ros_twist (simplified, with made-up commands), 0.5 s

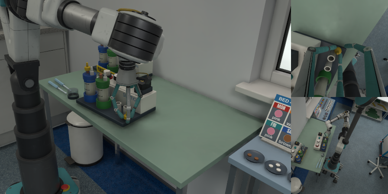R 289 -287 838, 0 0 -100, -100 -3 0, 29, tips 0 -18 199, 23 13 200, -14 12 197. Base. Camera -241 -1096 1394, 55 72 -44, 80 -59 3

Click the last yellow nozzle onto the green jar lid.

twist: {linear: {x: -0.006, y: -0.013, z: -0.005}, angular: {x: 0.00, y: 0.00, z: 0.00}}
gripper: {position: 0.014}
thumb: {thumb_x: 0.000, thumb_y: 0.000, thumb_z: 0.000}
index: {index_x: 0.000, index_y: 0.000, index_z: 0.000}
middle: {middle_x: 0.000, middle_y: 0.000, middle_z: 0.000}
cmd_vel: {linear: {x: 0.000, y: 0.000}, angular: {z: 0.000}}
